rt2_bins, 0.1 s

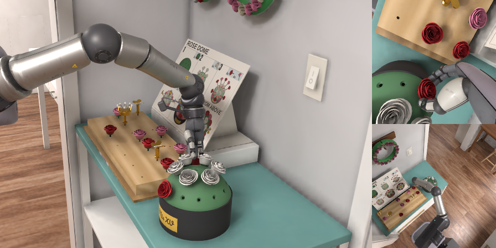R 531 -316 959, -29 -75 -59, 35 49 -80, 35, tips 12 14 104, 20 62 105, 5 62 105, -9 36 47. Base. Camera 34 -1230 1503, 42 82 -39, 89 -45 3

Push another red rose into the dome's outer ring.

0 128 128 128 128 128 128 189 128 128 128 128 128 128 128 128 128 128 128 128 128 128 128
